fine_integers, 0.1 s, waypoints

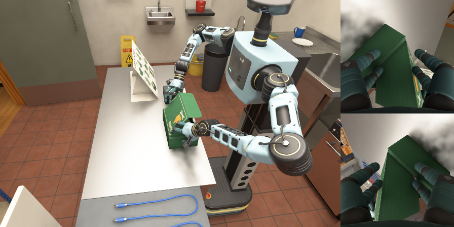R 398 -120 122, 34 59 -73, -72 -34 -61, 60, tips 19 -38 131, 19 38 131, -19 38 131, -19 -37 131. L 392 130 118, 40 -56 -73, 71 -31 63, 59, tips 18 38 131, 19 -37 131, -19 -36 131, -19 37 131. Base. Camera 541 775 834, -11 -74 -66, -99 13 2
39758,-11990,12164,-21076,11327,-208,5978,1871,-3797,13076,1857,3801,13087,-1857,3755,13099,-1857,-3671,13127,39183,12955,11774,20781,11745,989,5855,1838,3767,13114,1857,-3708,13105,-1857,-3558,13065,-1857,3717,13099,0,0,0

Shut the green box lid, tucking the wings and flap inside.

38764,-13039,12698,-21225,12609,634,5977,1874,-3845,13068,1857,3808,13144,-1857,3800,13139,-1857,-2918,13034,38746,12837,11519,20375,10770,2441,5892,1838,3793,13107,1857,-3738,13107,-1857,-3758,13064,-1857,3289,13071,-7,56,-8
